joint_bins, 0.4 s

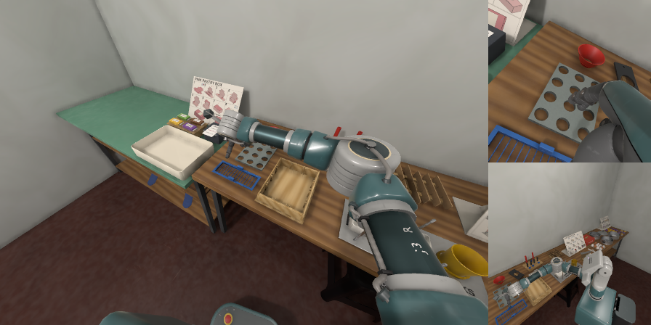R joints 89 -2 -95 71 -128 74 -79, 632 201 176, 7 25 -97, 96 -27 0, 96, tips 15 -12 123, 24 106 124, 6 106 125, -10 40 66, -22 39 60. Torso joints 736. Base. Head 16 45. Camera 133 22 620, 68 19 -71, 27 -96 0

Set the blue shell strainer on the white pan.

100 123 123 114 102 114 132 255 128 128 128 128 128 128 128 128 128 128 128 128 128 128 128 127 128 128 128 128 128
